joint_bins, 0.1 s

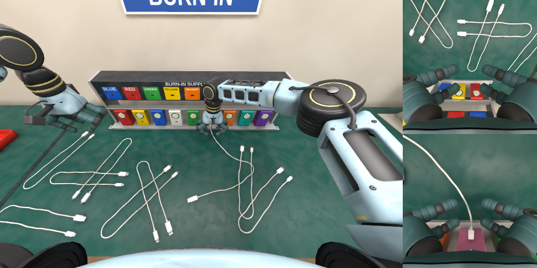R joints 98 9 -114 64 111 -77 -40, 532 -46 39, -9 -1 -100, 0 100 -1, 33, tips 19 -25 109, 19 25 110, -19 25 109, -19 -25 110. L joints 132 76 -114 112 105 -101 -54, 407 346 212, 0 0 -100, 0 100 0, 33, tips 19 25 110, 19 -25 110, -19 -25 110, -19 25 110. Torso joints 625. Base. Head 0 50. Camera 131 2 520, 64 0 -77, 0 -100 0

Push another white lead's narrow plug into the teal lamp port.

136 144 125 155 124 134 141 76 128 128 128 128 128 128 128 128 128 128 128 128 128 128 128 128 128 128 128 77 128 128 128 128 128 128 128 128 128 128 128 128 128 128 128 128 128 128
